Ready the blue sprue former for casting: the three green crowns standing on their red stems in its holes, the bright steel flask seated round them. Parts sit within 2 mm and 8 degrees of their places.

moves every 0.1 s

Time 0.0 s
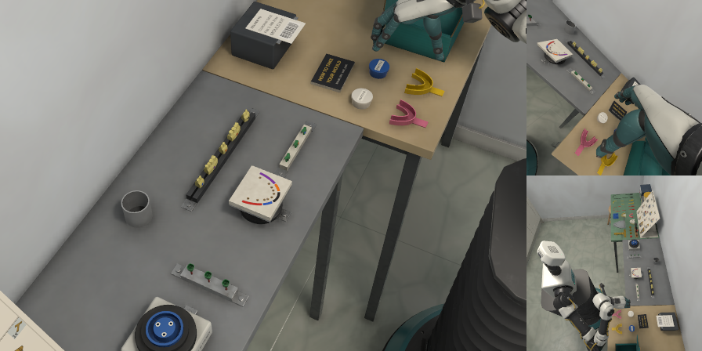C552 R569717496500600500404500527096t515488623i521606624m504606625r487607622l472604602e630723531

R500498498
Rm500498500
Ri498500500m500481499r500489501l500498501
Ri496500500m500456485r500458494l502476507
Ri495500500m502445462r502437467l506446496
Rm502460457r503450448l507440468
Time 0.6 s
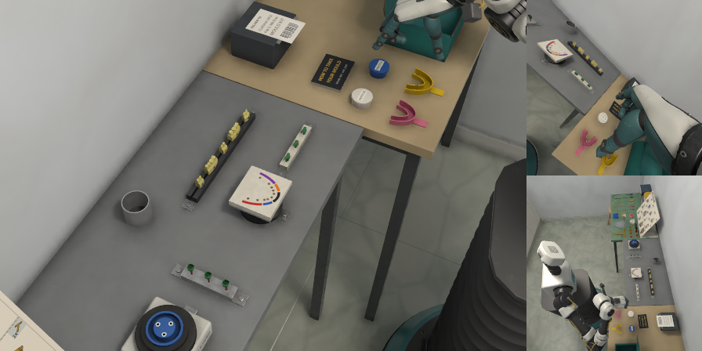C552 R569717496500600500404500527076t515488623i517605624m505552599r489549602l476561605e630723531

Ri498500500m502483470l505463455
Rr501497480l501490465
Rm500499494l500500486
Rm500500495r500501495l500501494
B500503502
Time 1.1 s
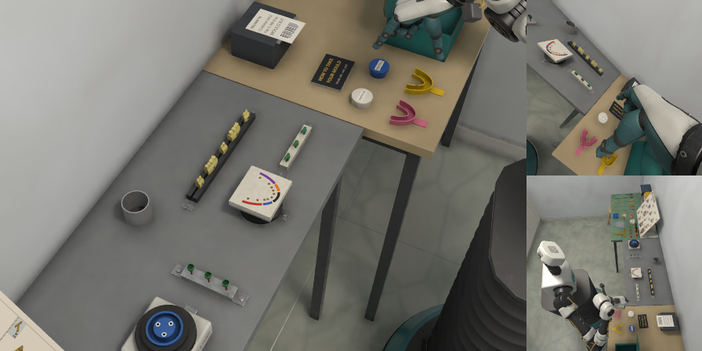C552 R569717496500600500404500527072t515488623i515605624m506543575r490540568l478539561e630723531

Rr500500498 B499511508
Rr500500499 B499522517
B498534525
B497544532
B496552539
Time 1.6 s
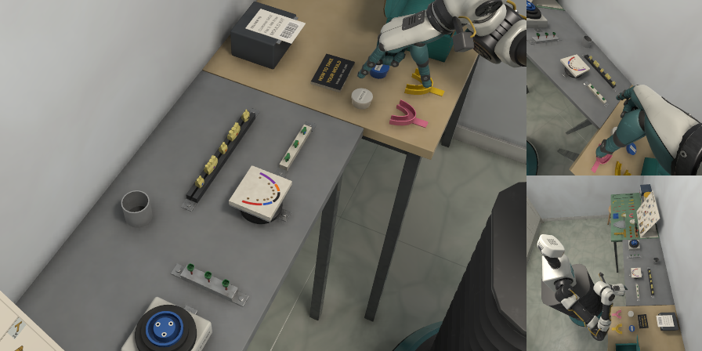C552 R560717477499600499402500520072t515488623i515606624m506543574r490540566l479539560e617724515

R502498498 B496559544
B495564547
B494566549
B494567551
B495566550
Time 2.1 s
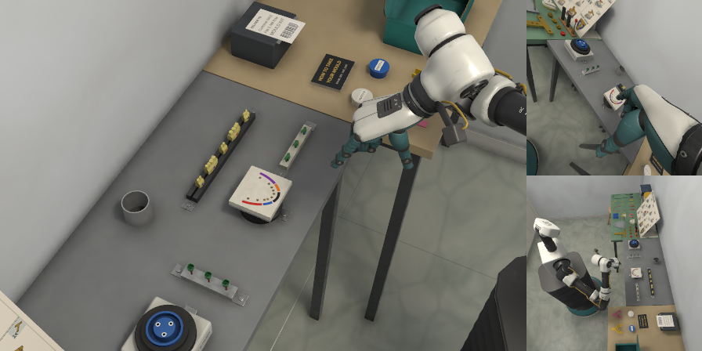C552 R544717422500600500400500500072t515488623i515606624m506543574r490540566l479539560e596723476

B495563547
B495558543
B496551539
B497543533
B498533525
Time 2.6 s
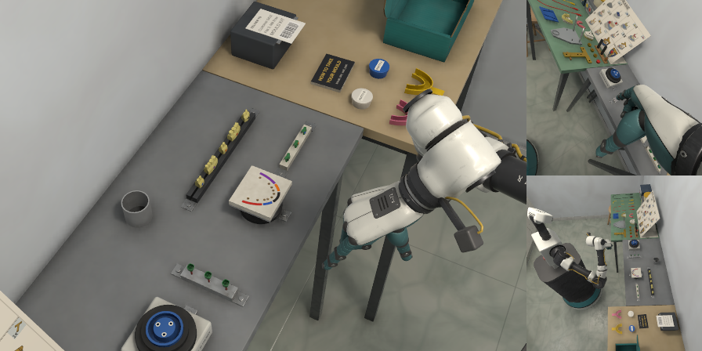C552 R539717379500600500401500486072t515488623i515606624m506543574r490540566l479539560e582723440

B498523517
B499512509
hold
hold
hold
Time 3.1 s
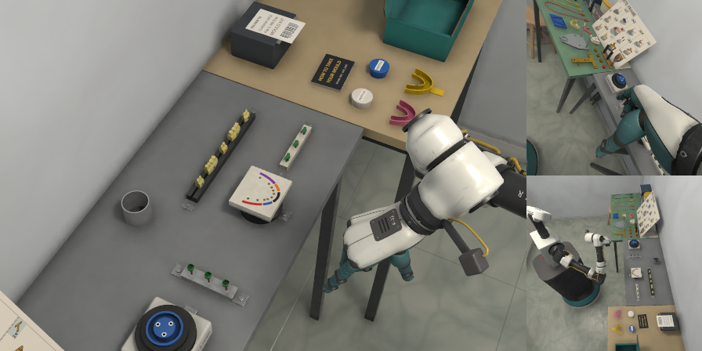C552 R539717373500600500401500484072t515488623i515606624m506543574r490540566l479539560e580723431

hold
hold
R498496492497502502500t500506502i500494502
R493494489493504505500t500512501i500489501
R487491482487507509500i500488501
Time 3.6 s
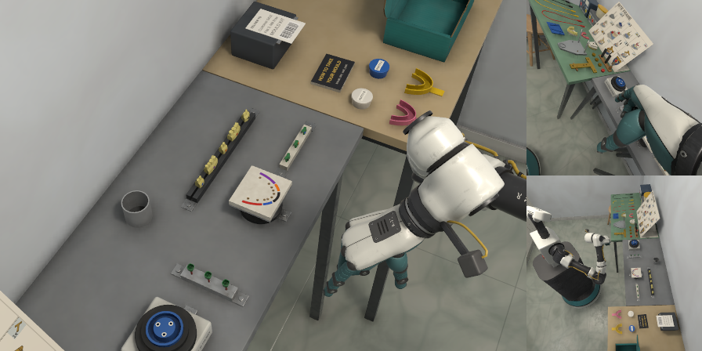C552 R537716371497600495401497486063t515494625i515599626m506543574r490540566l479539560e579724430

R484487475482509512500t500511500i500489500
R483483471478510513500t500511500i500488500
R483480470477509513500t500512500i500488500
R485478471476508513500t500512500i500489500
R488476471475507513500t500510500i500488500
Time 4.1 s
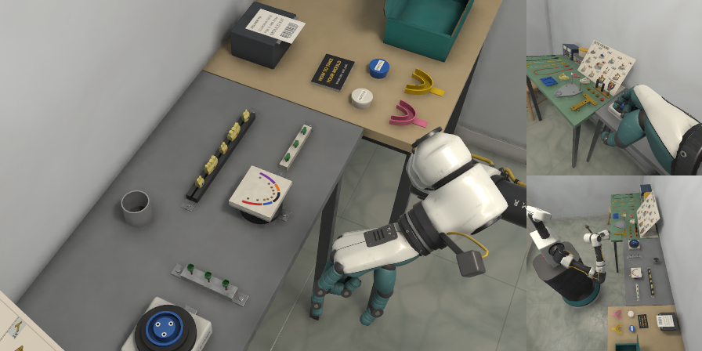C552 R527707355471587459404473510032t515514625i515578626m506543574r490540566l479539560e578728427

R491474473474505512500t500510500i500488500
R493473473473503512500t500509500i500488500
R495473475473502511500t500509500i500494500
R498472476473501510500
R501472478473499509500t501508498i501489497m500500499r500500499l500500499
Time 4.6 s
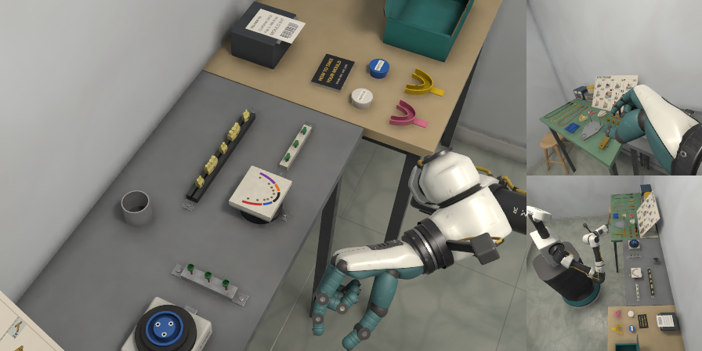C552 R523693342456552427411465529013t515526625i516566626m506543574r490540566l479539560e579732424

R504471479473497509500t500504500i500497500m500501500r499500500l501500500
R506473482473495508500t500507498i500493498r500500499l500500499
R508474483473494508500t501516495i502486495m500500497r500500497l500500498
R510477485473493507500t499499501i499503501m500500501r500500501l500500501
R511479487474491506500l500500501
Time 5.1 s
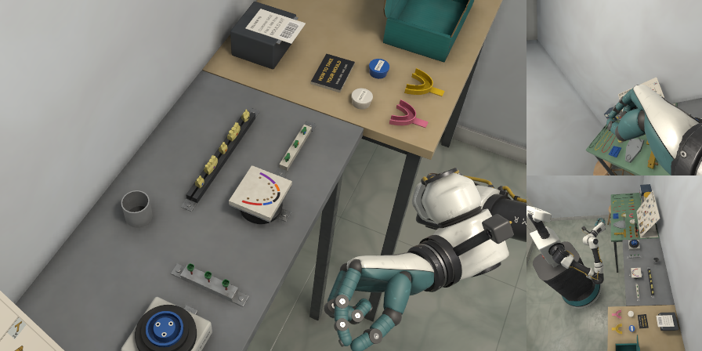C552 R527679333460507409412469536000t515535623i516557624m506544573r490540565l478539559e581739422

R511483490474489506500m500500502r500500502
R510486493475488506500
R509491497476487506500t500499500
R506495501477487506500
R502499506478488506500
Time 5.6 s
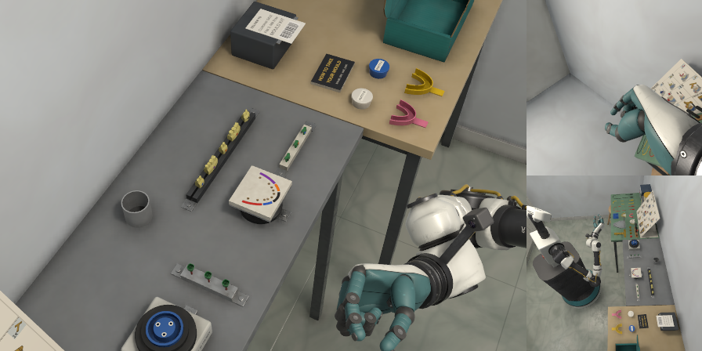C552 R531672332481464408408474529009t515530625i515563626m506544575r490540566l478539560e590747420

R499501510479488507500
R497501515480489508500
R496499519480490509500
R498496523479489511500
R500495526478489513500
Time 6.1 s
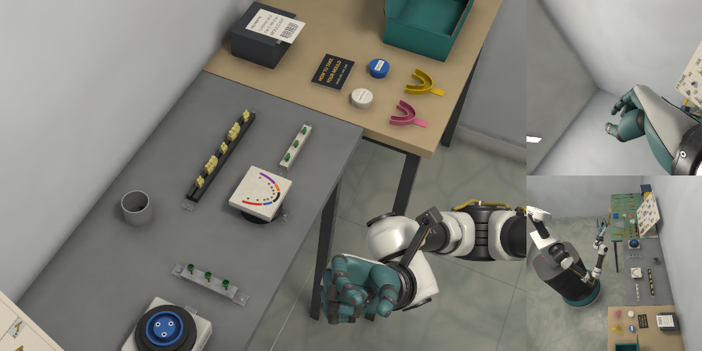C552 R531671343506433426407469521009t515530625i515563626m506544575r490540566l478539560e597754417

R502493529478488513500
R504492530478487513500
R506492531479486514500
R508493531479486514500
R509494531479485514500
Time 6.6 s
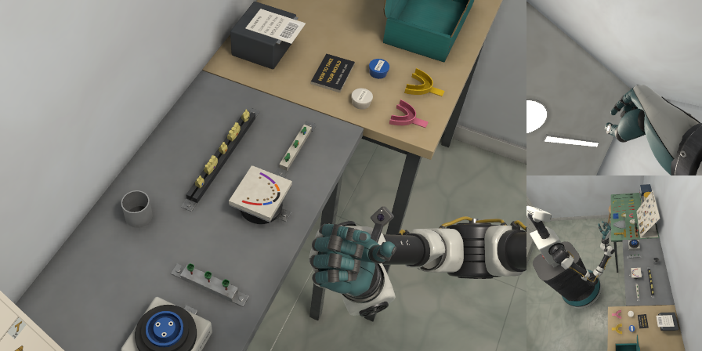C552 R534668360537416460412454514009t515530625i515563626m506544575r490540566l478539560e595758410

R510495530480483514500
R509497529481483514500
R508498529482483514500
R508500528483482514500
R507502527483481514500
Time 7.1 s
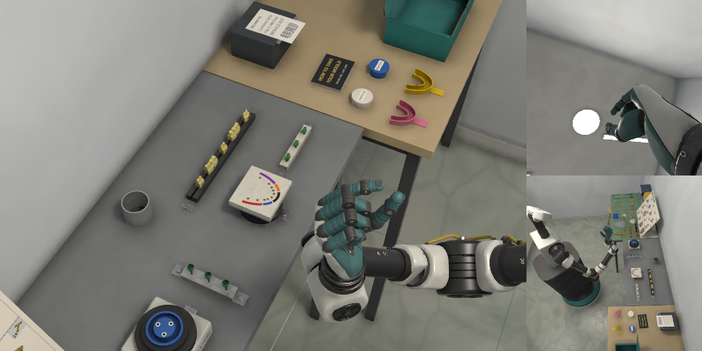C552 R538668377563422501422437506009t515530625i515563626m506544575r490540566l478539560e589759402

R506505526484480514500
R504506525485480515500
R503507524485480516500
R501509523486480516500
R500511521487480516500
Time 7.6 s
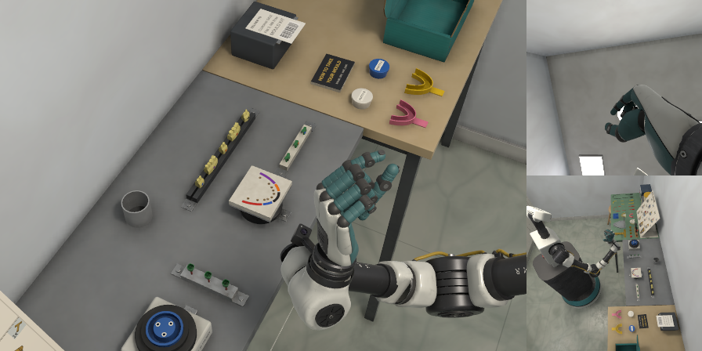C552 R540674392573446543441420500009t515530625i515563626m506544575r490540566l478539560e583759393

R498512520487480516500
R496513519487480516500
R494514518487480516500
R492516517488480517500
R491517515488481518500
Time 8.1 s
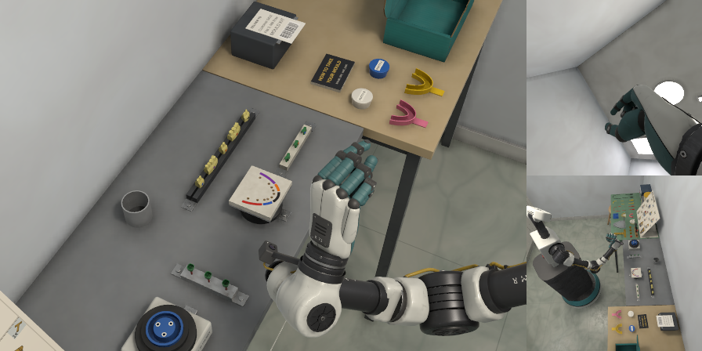C552 R537682402564476573463407502009t515530625i515563626m506544575r490540566l478539560e578758385

R489518514488481518500
R488518512488481518500
R486520510488481519500
R485521509487482519500
R484522508487483519500
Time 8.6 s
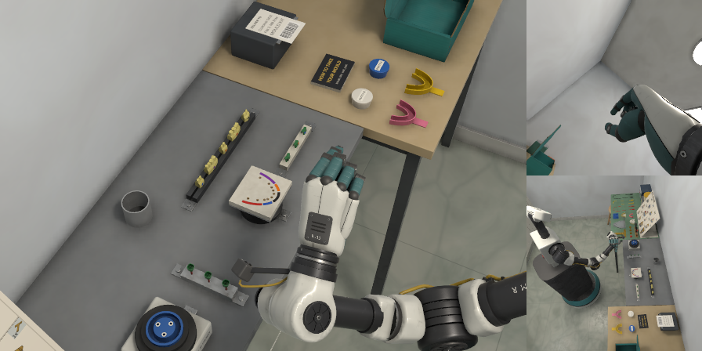C552 R527695410536514592494402518009t515530625i515563626m506544575r490540566l478539559e576757377

R483524506487483519500
R482525504487484520500
R481525502486485520500
R480526500485486520500
R480527498485486520500
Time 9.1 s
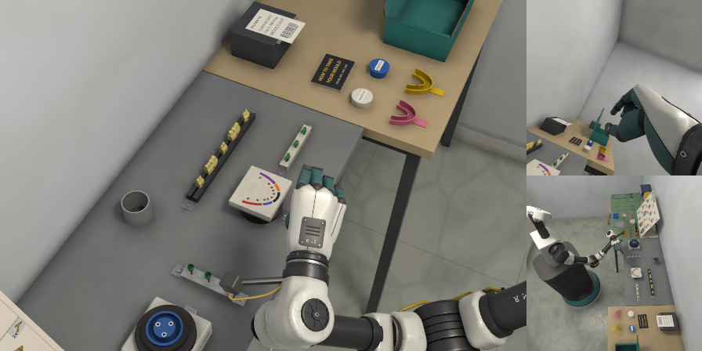C552 R516711412500543590519412542009t515530625i515563626m506544575r490540566l478539559e575757370

R480529496484487520500
R481530494483488520500
R481530492483490520500
R481531490482491521500
R481531488481493520500
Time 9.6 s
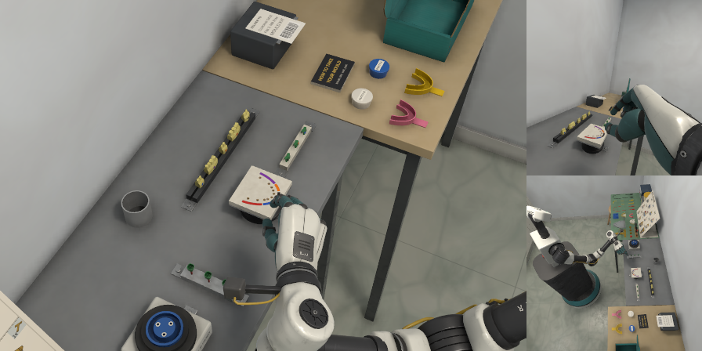C552 R505726408469560573535436568009t515530625i515563626m506544575r490540566l478539559e577758364

R482532486480494519500
R483532484479495519500
R484532482479496519500
R486531481479498517500
R488529481479499515500
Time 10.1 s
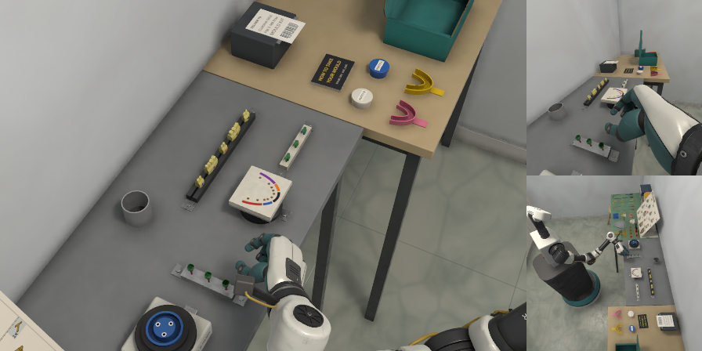C552 R494745398441568544544482588009t515530625i515563626m506544575r490540566l478539559e579759358

R492522484483500512500
R495515488488500509500
R498507493
R500501497498500501500
hold
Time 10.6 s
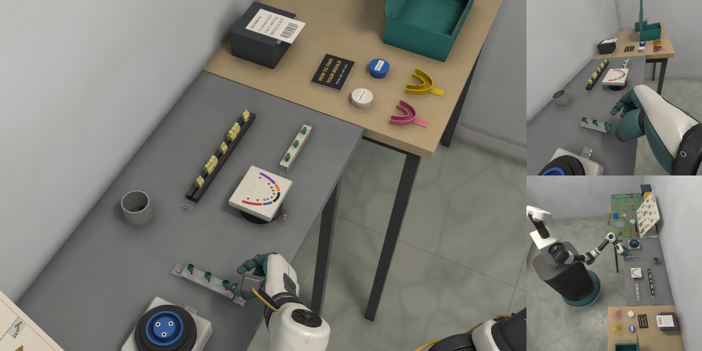C552 R491751394434567534545500589009t515530625i515563626m506544575r490540566l478539559e581760356

hold
hold
hold
R502496499
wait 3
R498503502
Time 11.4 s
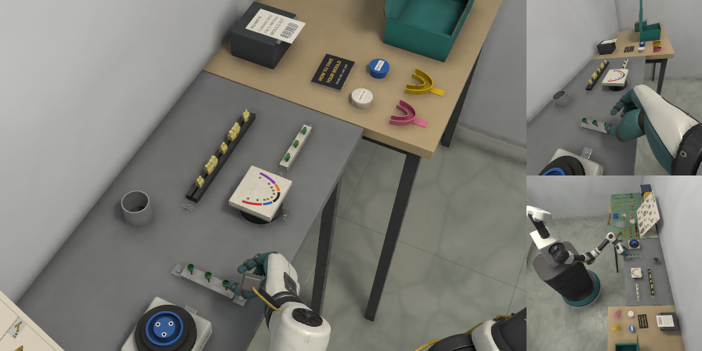C552 R492751394434567534545499589009t515530625i515563626m506544575r490540566l478539559e580760356

R494508504
R490516506500499500500
R489521506
R492520505
R496513503
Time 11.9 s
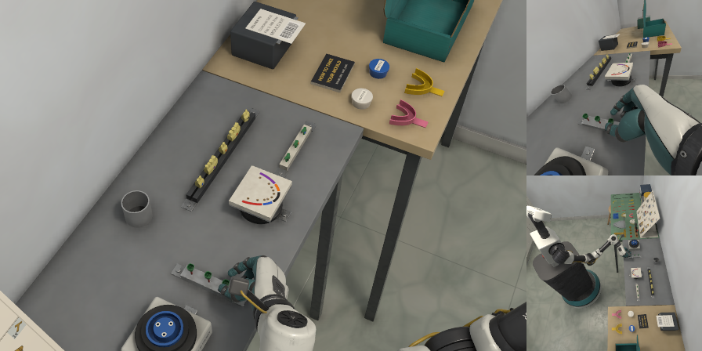C552 R487759397434567534545499589009t515530625i515563626m506544575r490540566l478539559e580760359

R500506500
hold
hold
hold
hold
Rt500506500i501494500
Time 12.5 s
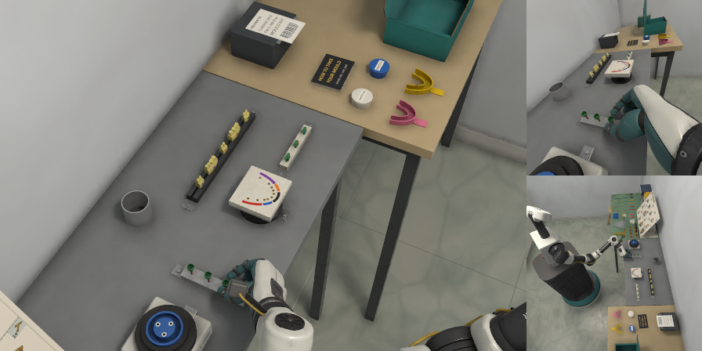C552 R487761397434567533545499589009t515530625i515563626m506544575r490540566l478539559e581760360

R500498499
Rt500506500i501494500
Rt500502500
Rt501505498i501494498m500500499r500500499
Rt501509497i501490496m500500497r500500497l501500498
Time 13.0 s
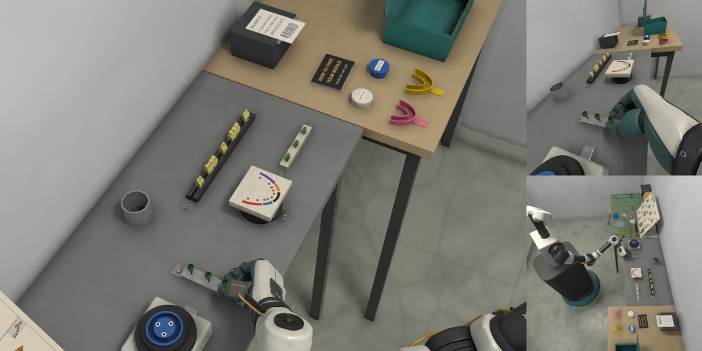C552 R486761397434567533545499589002t515534625i516558626m506544574r490540566l478539559e580760360

Rt502512495i502488495
Rt501512496m500500497r500500497l501501497
Rt501512496m500500497r500500497
Rm500500497r500500497l501500498
R501496499m500500497r500500497l500500498
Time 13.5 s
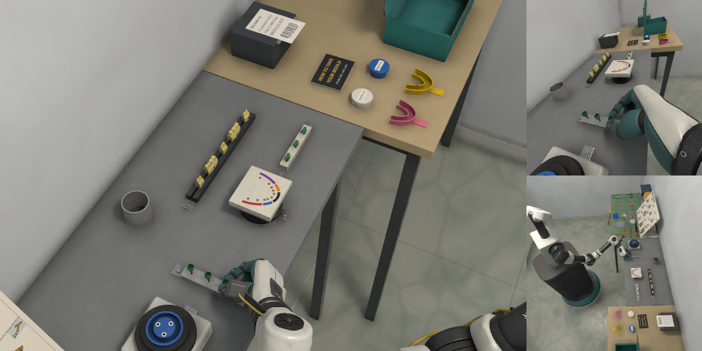C552 R486761397434567533545499589000t515535624i516557625m506544569r490540561l479540556e580760360

R501493499
R501490499m500500497r500501497l500500498
R501489499
R500484498m500500497r500501498l500501498
R497475496
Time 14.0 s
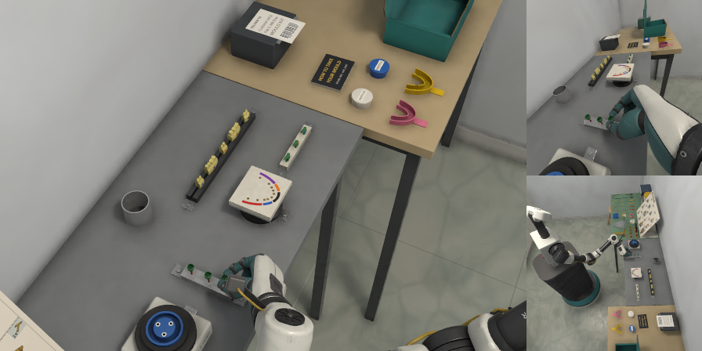C552 R486756397434567533545499590000t515535624i517557625m506544565r490541558l478541553e579759359

R493466492m500501497r500501499l500501498
R487461486
R479465479
R471475472t502512497r499501499
R466486468
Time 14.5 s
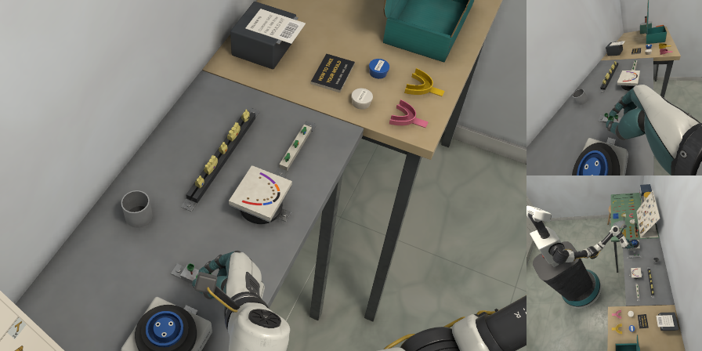C552 R475741387434567534545499589001t515535624i517557625m506545563r490542556l478541551e568748353

R464493466
R466498468
R472501473
R482504481
R491509489
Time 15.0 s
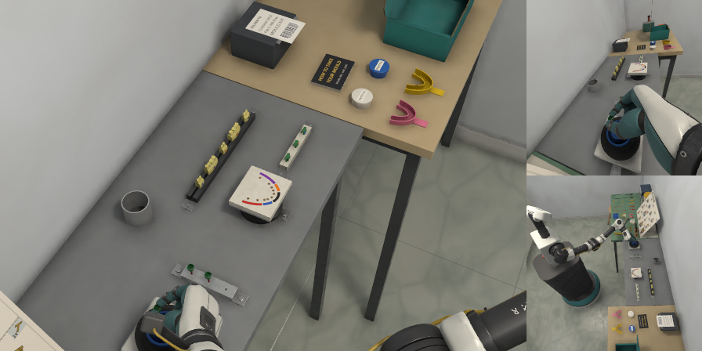C552 R461742374434567534545499589001t515535624i517557625m506545563r490542556l478541551e558731346

R497509495
R500505498
hold
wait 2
R502499500
hold
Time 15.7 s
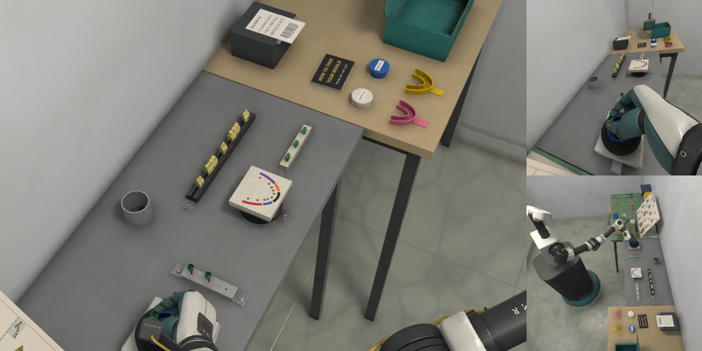C552 R460745373434567533545499589001t515535624i516557625m506545563r490542556l478541551e557730346

R501500500
R501500499
R501501499
R502501499
hold
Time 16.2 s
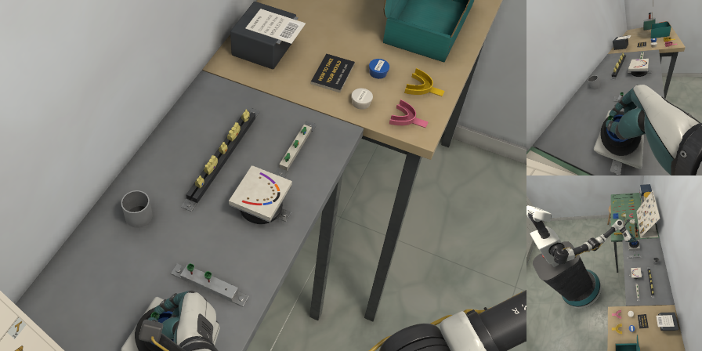C552 R460746373434567534545499589001t515535624i516557625m506545563r490542556l478541551e558730346

hold
hold
R501501499
R501503500
R501504500
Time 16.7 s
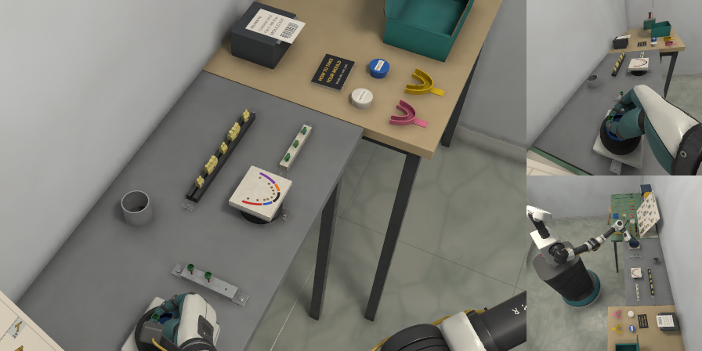C552 R460747373434567533545499590001t515535624i516557625m506545563r490542556l478541551e558731346

R501502500
R502501499
hold
hold
hold
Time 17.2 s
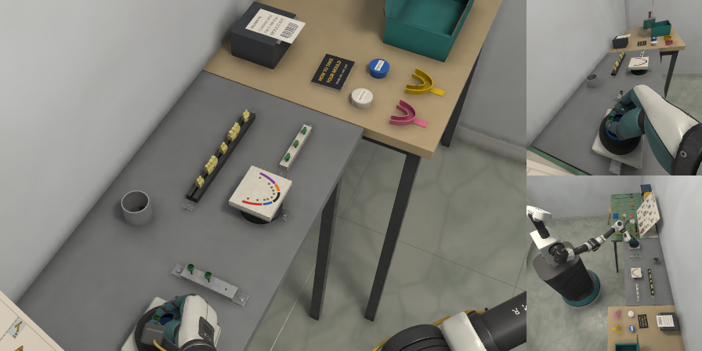C552 R461748374434567534545499589001t516535624i517557625m506545563r490542556l478541551e558731346

Rt502509497i501492498
Rt500503499i500497499
Rt500499500i500501500
Rt500496500i500503499
Rt500495500i500504500
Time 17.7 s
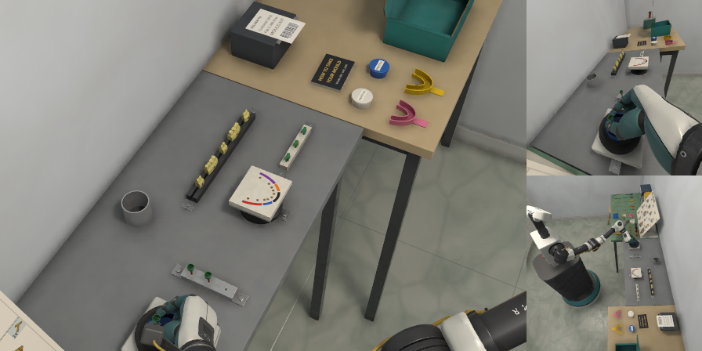C552 R460749374434567533545499589004t516533625i516559625m506545563r490542556l478541551e558731346

hold
Rt499498500i499503500m500499504r500500503l500500502
Ri499502500r500499504l500499503
Rm500499508r501497505l501498506
Rm500500505r500499505
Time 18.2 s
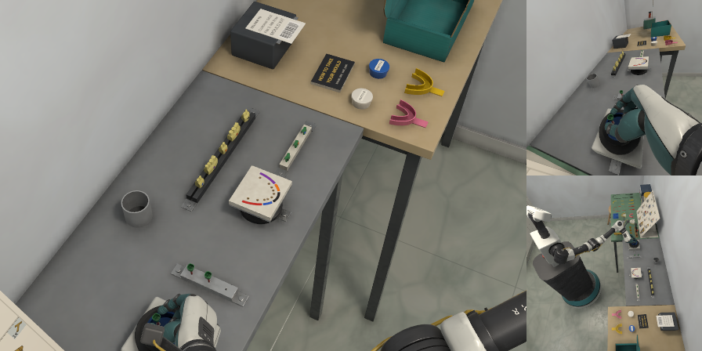C552 R460749374434567533545499589009t515530624i516563625m506544567r490541560l478540554e558731346

R501496499m500501504r500500504l500500503
R501490499m500500502r500501503l500500502
R502483500m500500502r500500502l500500502
R506480504500500501500m500500502r500500502
R511482510m500500502
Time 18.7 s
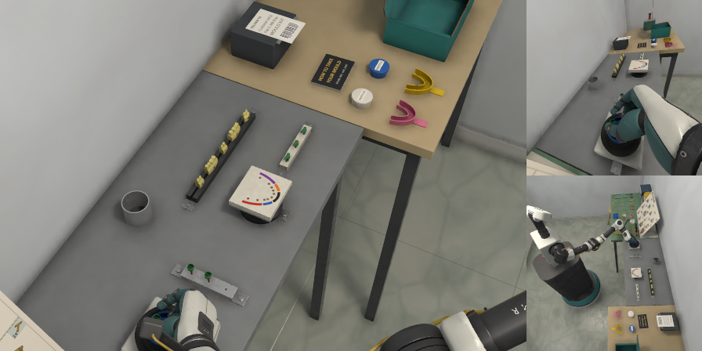C552 R461744374433567533545500590009t515530624i516563625m507544572r490540565l478539559e558731346

R519489521
R525497530501500501500
R530506537
R530513538
R526522537m500500501
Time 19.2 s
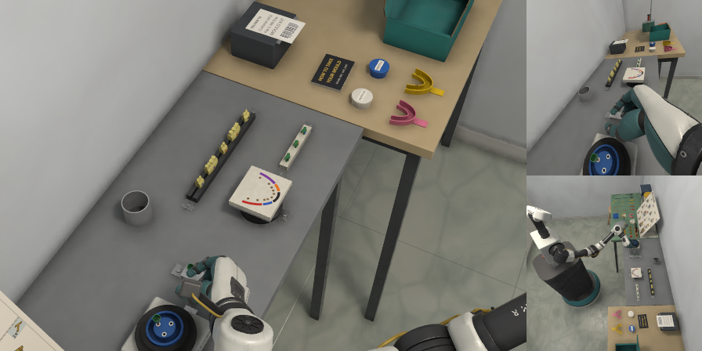C552 R473744389433566533544500590009t515530624i516563625m507544574r490541566l478539559e566746354

R521530532
R514532524
R508529515
R503523507
R501516502
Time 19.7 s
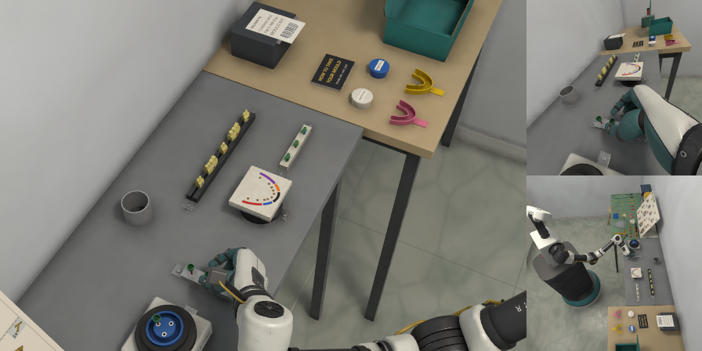C552 R479759401433566534544500590009t515530624i516563625m507544574r490541566l478539559e574756362

R500507500500500501500
hold
hold
hold
Rt500505500i500495500
hold
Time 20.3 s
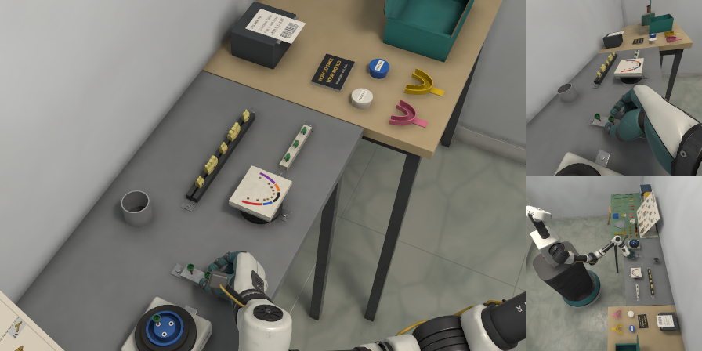C552 R479762401432565534544500590008t515531624i515562626m507544574r490541566l478539559e575757363

Rt500505500i500495500
Rt500505500i501495500
Rt500501499i500498499
Rt500505498i501494498m500500499r500500499
Rt501509496i502491496m500500497r500500497l501500498
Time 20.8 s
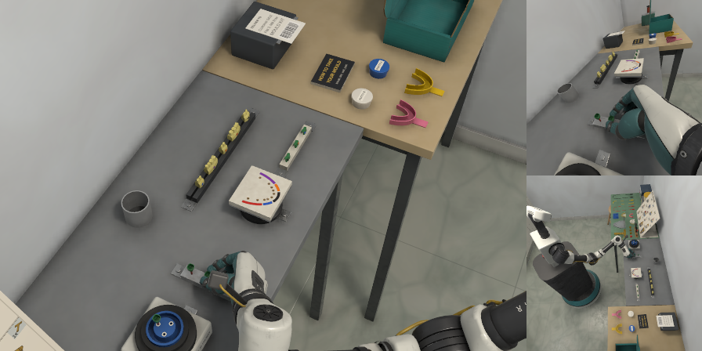C552 R479762401432565534544500590002t515534624i516558625m507544574r490541566l478539559e575757363

Rt501512496i502489496
R501496499t501511497m500500497r500500497l501501497
R501492499i501490497m500500497r500500497
R501488499m500500497l500500498
R501486499m500500497r500500497l500500498
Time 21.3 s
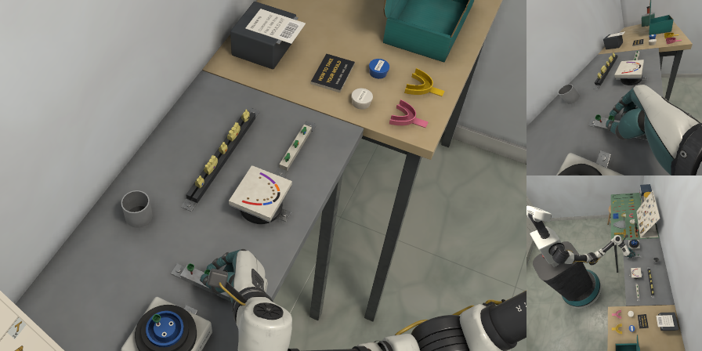C552 R479760401432565534544500590000t515536624i516557625m507544569r490541561l479540556e574756363

R500479497
R499467494m500500497r500501497l500501498
R496457488
R492454481m500500497r500501498l500501498
R488461471
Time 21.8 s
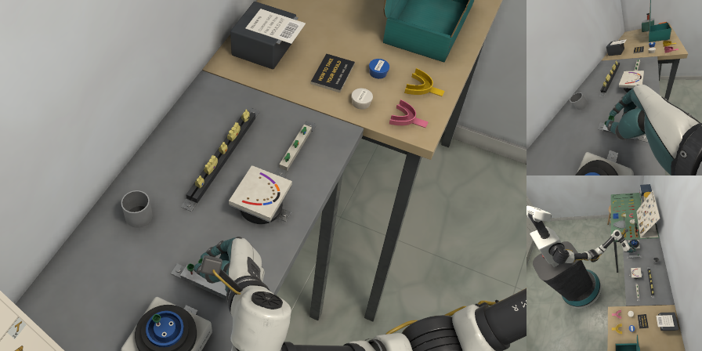C552 R476744397432565533544500590000t515536624i516557625m507544566r490541558l478541553e568750359

R483473462500501500500m500500497r500501498l500501498
R479485454
R477493450
R480501455
R485509465
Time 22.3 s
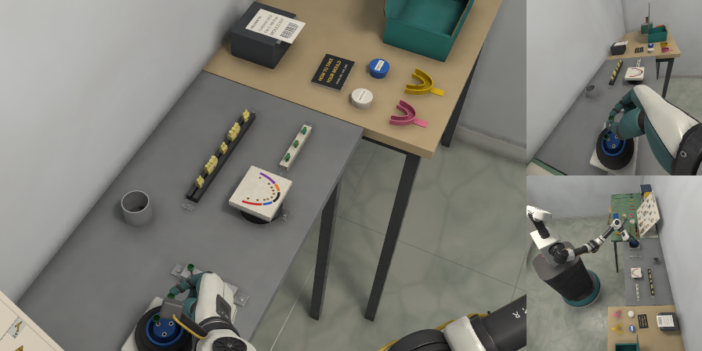C552 R467737377433566534545500589000t515536624i516557625m507544563r490542556l478542551e560734346

R491516478500500500500
R496519489
R499515496
R501507499
hold
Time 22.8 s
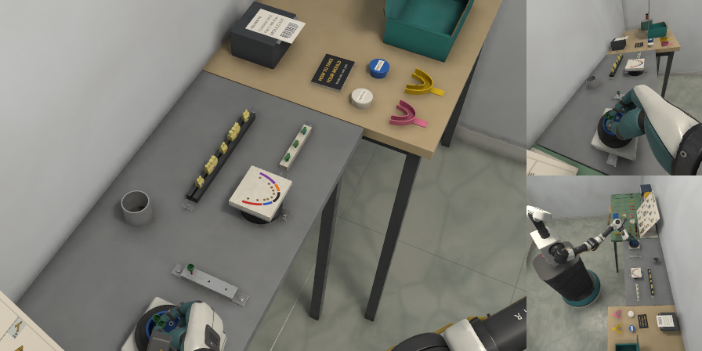C552 R463745369433566535546500589000t515536624i516557625m507544563r490542556l478542551e560732343

hold
hold
R501499499
R501500499
R502501499
R502501499
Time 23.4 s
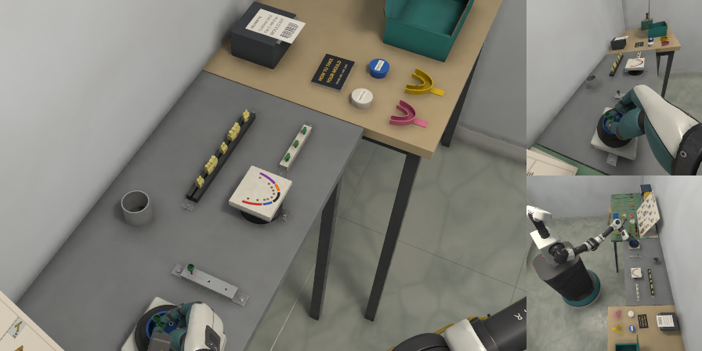C552 R463746369433566534546500589000t515536624i516557625m507544563r490542556l478542551e560732343

R502501499
R501500499
hold
hold
hold
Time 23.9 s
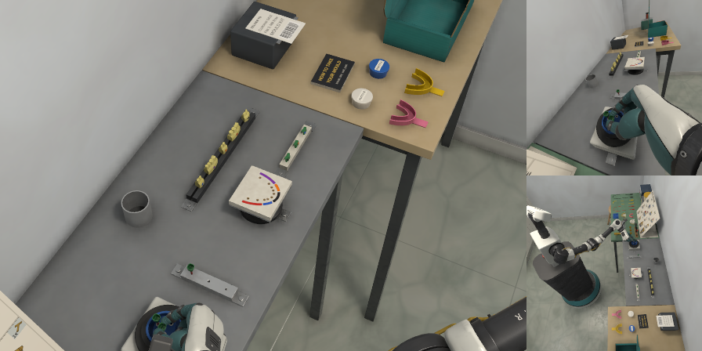C552 R463746369433566534545500589000t515536624i516557625m507544563r490542556l478542551e560732343

hold
R502500500
R501503500
R501504500
R501503499
